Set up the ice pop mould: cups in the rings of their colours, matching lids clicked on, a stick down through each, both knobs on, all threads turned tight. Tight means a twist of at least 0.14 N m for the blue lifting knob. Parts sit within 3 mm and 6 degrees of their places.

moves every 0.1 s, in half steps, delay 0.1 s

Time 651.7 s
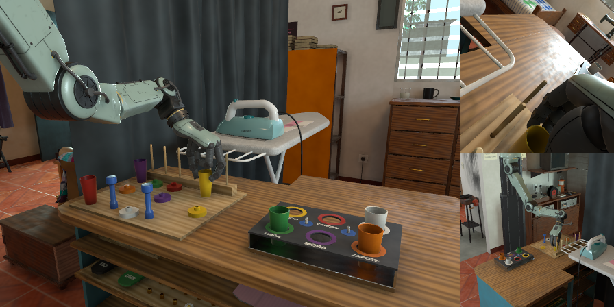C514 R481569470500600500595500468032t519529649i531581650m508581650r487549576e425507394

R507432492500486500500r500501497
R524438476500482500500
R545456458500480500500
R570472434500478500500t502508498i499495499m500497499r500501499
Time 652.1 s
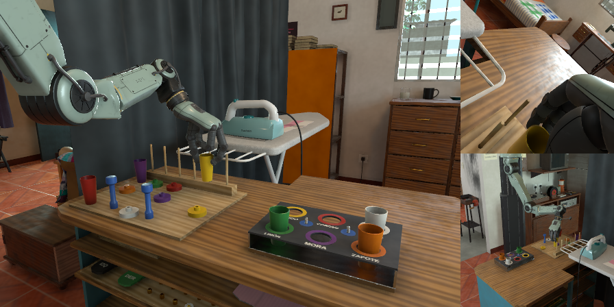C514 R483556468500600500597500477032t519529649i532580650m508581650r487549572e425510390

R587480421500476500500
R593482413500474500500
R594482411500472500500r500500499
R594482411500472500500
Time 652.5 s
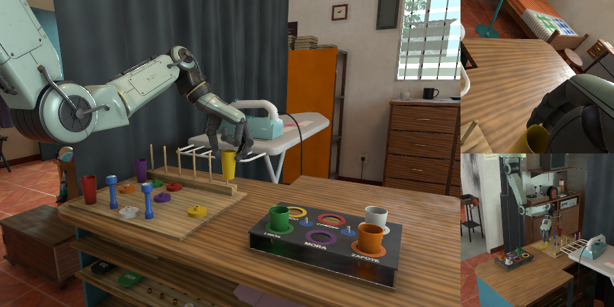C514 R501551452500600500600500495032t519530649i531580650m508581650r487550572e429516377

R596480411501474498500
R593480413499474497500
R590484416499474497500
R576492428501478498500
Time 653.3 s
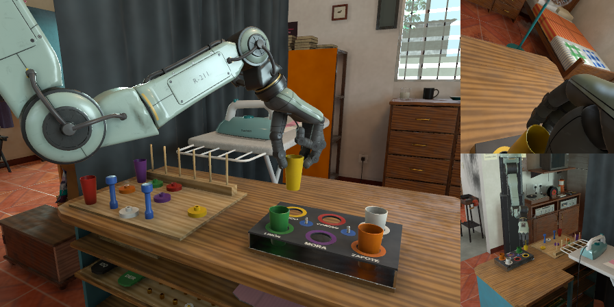C514 R535549420499600500595501532032t519530649i531580650m508581650r487550571e440518361

R498538499
R497518501
R497506501500500500500
R500500500
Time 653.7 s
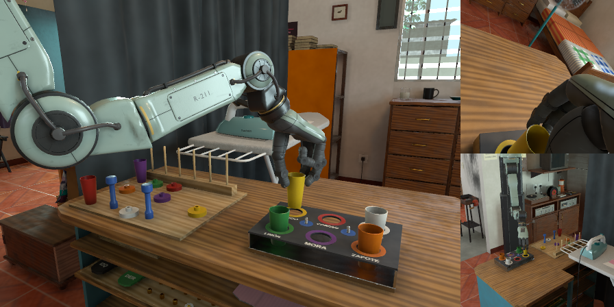C514 R536558419500600500593500537032t519530649i531580650m508581650r487550571e439519359

hold
hold
hold
R498508499503500499500
R497520501
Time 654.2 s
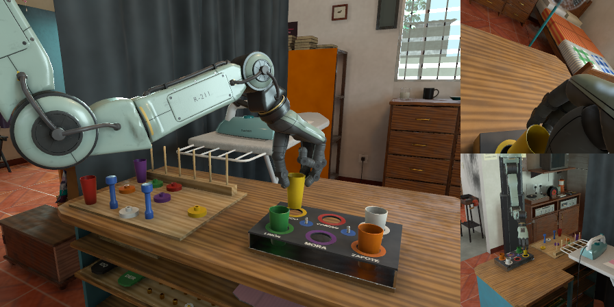C514 R536558419500600500593500537032t519530649i531580650m508581650r487550571e439519359

R498534499503500499500
R498544499
R498542499
R500530500
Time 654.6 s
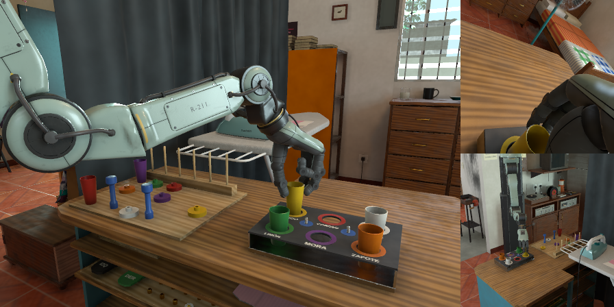C514 R536565419501600502593499537032t519530649i531580650m508581650r487550571e437519357

R500520500
R500514500
hold
Rt500507499
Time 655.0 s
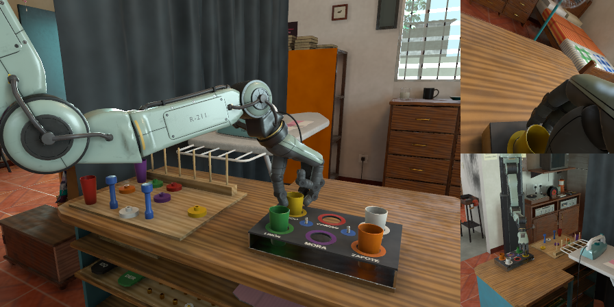C514 R536570419501600502593499537032t519530649i531580650m508581650r487550571e436520357

hold
hold
Rt501504500i499497500m500499500
R500498500t501500500i500501500m500500501
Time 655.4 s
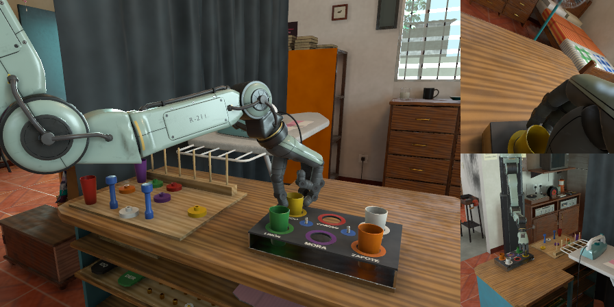C514 R536570419501600502593499537032t519529649i531580650m508581650r487550571e436520357

Rm500501500
R500496500t500499500i500501500
R500486500i500501500m500501500
R500470500t500499500i500501500m500502500
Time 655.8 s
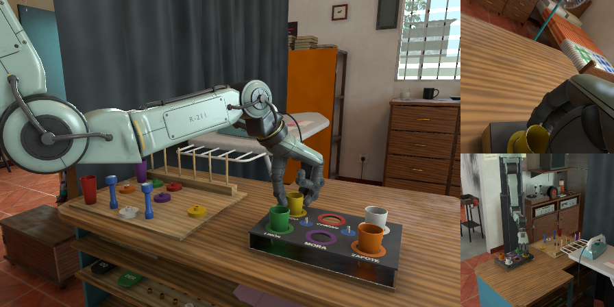C514 R536569419501600502593499537035t519528649i531582651m508582650r487550571e436520357

R500448500500496500500t500495500i500505500m500505500
R496432501500490500500t500492499i500509499m500508499r500499504
R477436507499488502500t500490500i500511500m500510500r500499506
R453452514497486501500i499509500m500509500r500499506
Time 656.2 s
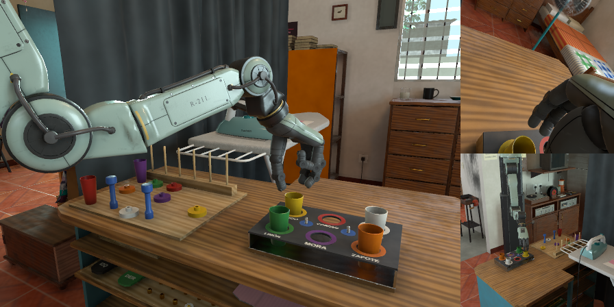C514 R535557420501600502591498542048t519522649i531589650m508589650r487550573e437519357

R426474522500484500500r500499505
R404490530500482500500
R388498535499480502500
R379498536499480502500
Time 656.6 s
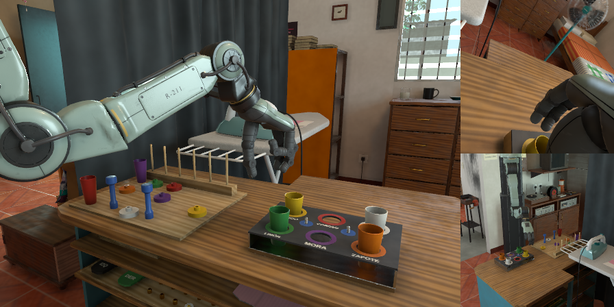C514 R517552425501600501585498553060t519516649i530596650m508596650r487548579e430522355

R376500538499480502500r500500501
R376500540499480502500
R374498537499480502500
R374498537499480502500
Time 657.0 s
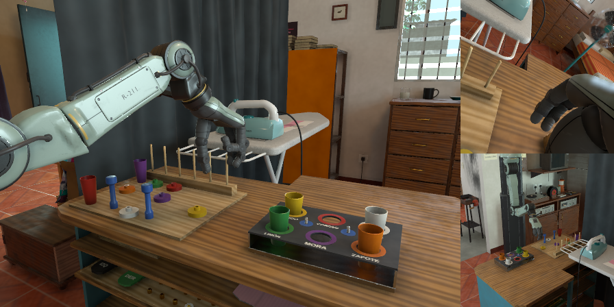C514 R490551433501600501576498565061t519516649i530596650m508596650r487548580e417524349

R376498540499478502500
R376498538501478503500
R376498538501480504500
R374498537499480504500
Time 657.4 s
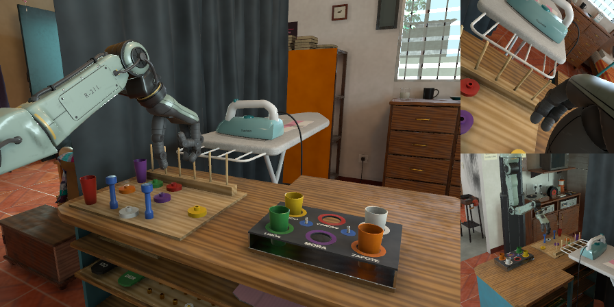C514 R463550441501600501565499576061t519516649i530596650m508596650r487548580e410525344

R374498539499480502500
R374500539499478502500
R376498540501478503500
R376498540501480503500
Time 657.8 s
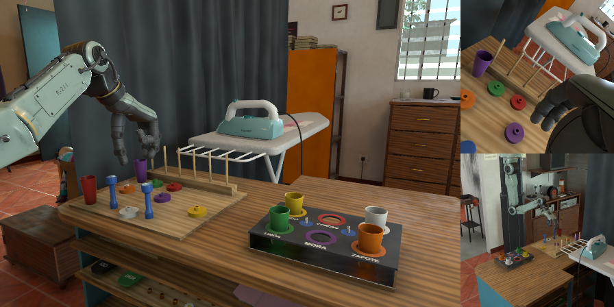C514 R435550450501600500552499585061t519516649i530596650m508596650r487548580e409525343

R379498536499480502500
R383498536499480504500
R399506533499482504500
R422518525501484503500
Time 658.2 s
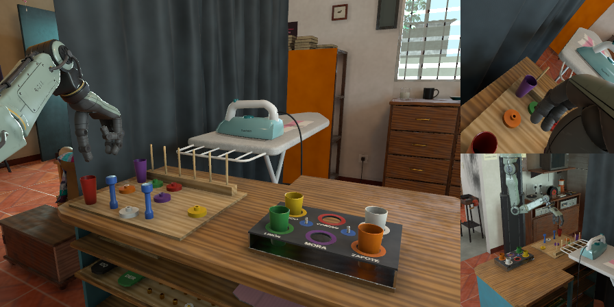C514 R410549457501600500539500592061t519516649i530596650m508596650r487548580e408525348

R453540514501486503500
R479558506499488502500
R493556502499490502500
R497538501
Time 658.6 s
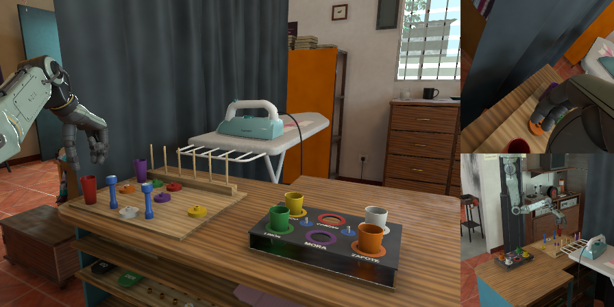C514 R401558460501600499530501595061t519516649i530596650m508596650r487548580e407525349

R500518500502498501500
R500506500
hold
hold
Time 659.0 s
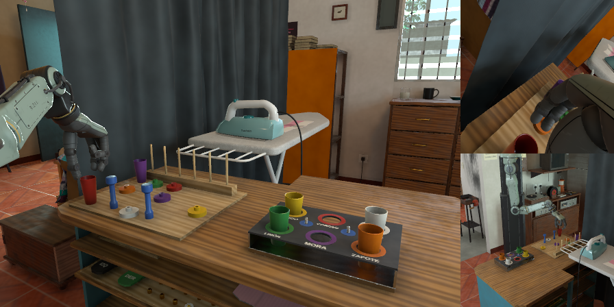C514 R401562460500600500528500596061t519516649i530596650m508596650r487548580e407525347

R500508500t500502500i500498500m500498500
R500516500t500505500i500495500m500495500
R500526500t500505500i500495500m500495500
R500532500t500505500i500494500m500495500
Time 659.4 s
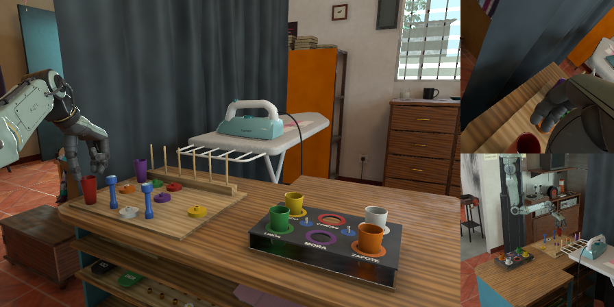C514 R401564460500600500528500596055t519519649i530592650m508593650r487548580e407525346

R500530500t500505500i500494500m500495500
R501522498t500505500i500494500m500495500
Rt500505500i500494500m500495500
R500502500t500505500i500493500m500495500
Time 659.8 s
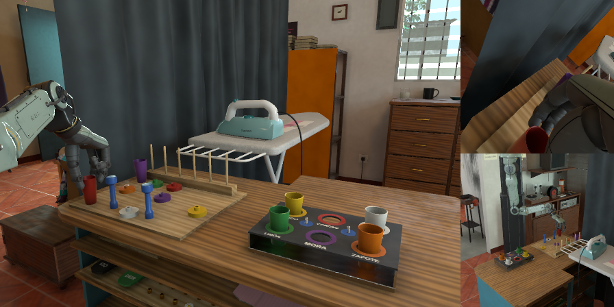C514 R401570460500600500528500596042t519525649i530585650m508586650r487548580e407525345

Rt500505500i500493500m500495500
Rt500506500i500493500m500495500
Rt500501499i500499499m500495500
Rm500495500
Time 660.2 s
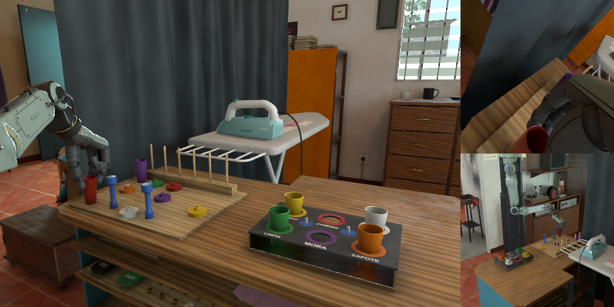C514 R401570460500600500528500596033t519528650i531580651m508581650r487548580e407525345

Rt501506499i500495499m500499500
Rt501511499i500492499m500499499r500500498
R500498500t501512498r500500496
R500488500t501510499i499494499m500498499
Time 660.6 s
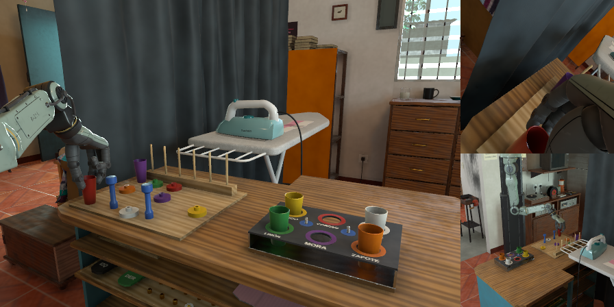C514 R401570460500600500528500596032t519528649i532579651m508580650r487548579e407525345

R500472500t501509499r500500496
R500446500500504500500t502508499m500497499r500500497
R503422499500508500500r500500497
R510408495500510500500r500501498
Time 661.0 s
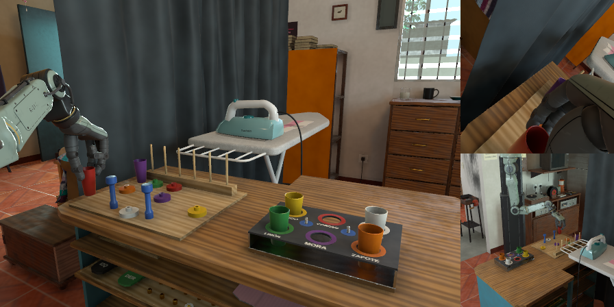C514 R401561460500600500530500595032t519529649i531579651m508580650r487548574e407525346

R523406493500512500500r500501498
R556430482498512499500i499493498
R587460471498512499500r499501498
R608482464497512501500
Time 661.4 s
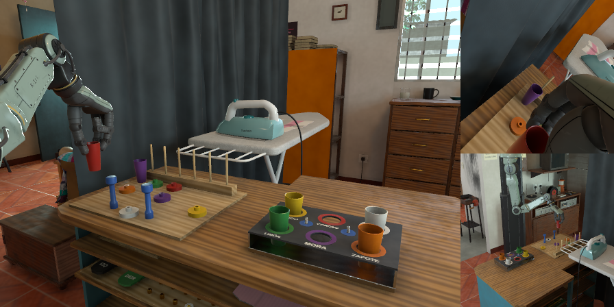C514 R409544457500600501538499592032t519528649i532579651m508580650r487549572e407525350

R618496460498512499500
R620500459501512498500
R620500459501514498500
R620502459498514499500
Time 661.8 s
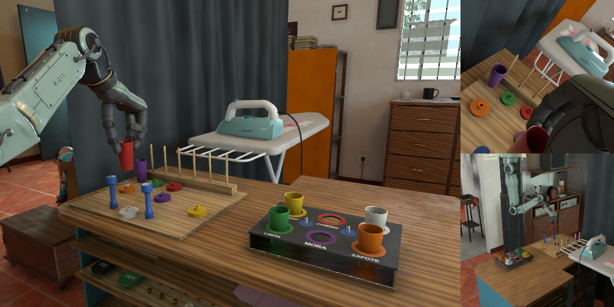C514 R435543448499600501547500588032t519528649i532579651m508580650r486550570e409525345

R622500460499512497500
R622500460499512497500
R622500460499514497500
R622500460501514498500
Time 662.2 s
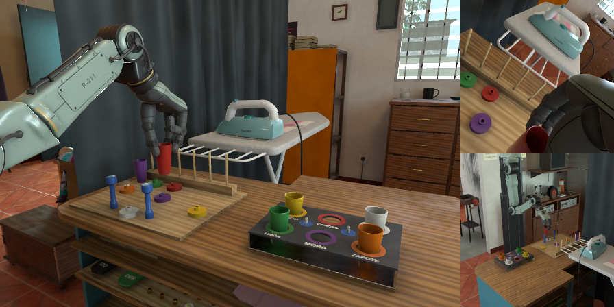C514 R462543439499600500555501584032t519528649i532579651m508580650r486550570e411525345

R620500461501512498500
R620500461499512497500
R622500460499514497500
R622500460499514497500
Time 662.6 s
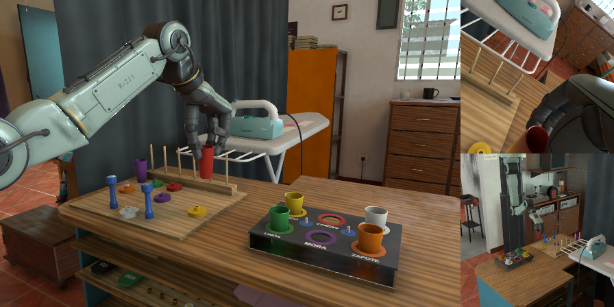C514 R488543431499600500563500578032t519528649i532579651m508580650r486550570e418524349

R620500461499512497500
R620500461501512498500
R620500459501514498500
R622498460499514497500
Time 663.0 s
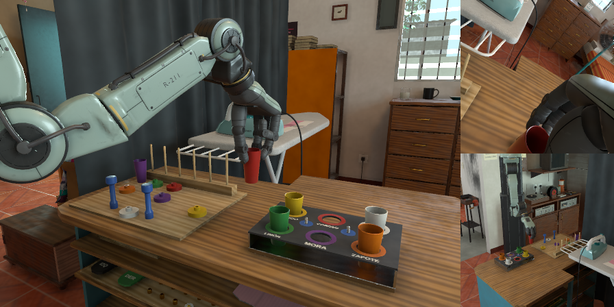C514 R515543422499600500570500572032t519528649i532579651m508580650r486550570e430522354

R620498461499512497500
R615500462499512497500
R610502464501512498500
R591510471501510498500
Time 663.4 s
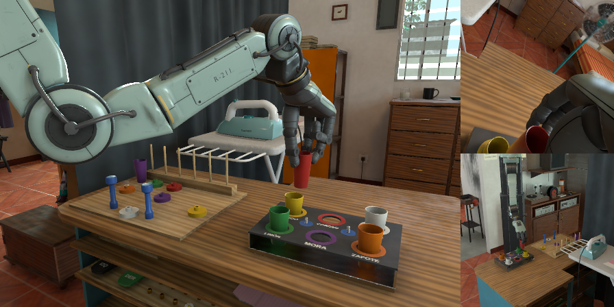C514 R541544413499600500576501565032t519528649i532579651m508580650r486550570e446516357

R570522479499510497500
R539546490499510497500
R515562499501508498500
R502556501
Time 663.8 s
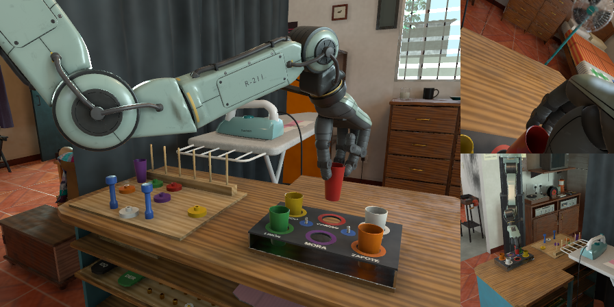C514 R554551408499600500581501559032t519528649i532579651m508580650r486550570e455512357

R497536501499502497500
R497518501
hold
hold
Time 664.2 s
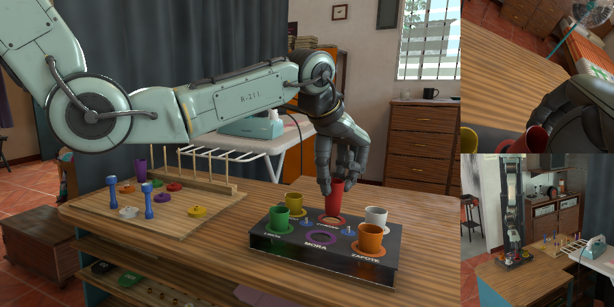C514 R554558408500600500581500558032t519528649i532579651m508580650r486550570e453513357

hold
R499508502
R499520502
R500534500502502501500
R500542500
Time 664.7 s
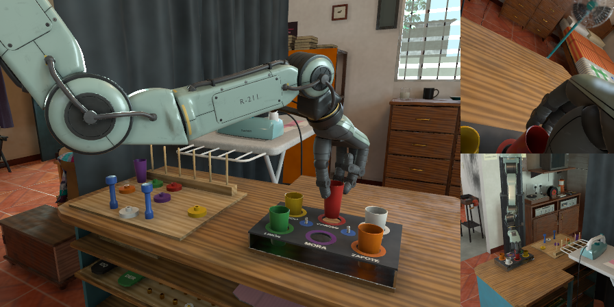C514 R554560409500600500581500558032t519528649i532579651m508580650r486550570e453513357

R498540499
R500532500
R500522500
R500512500
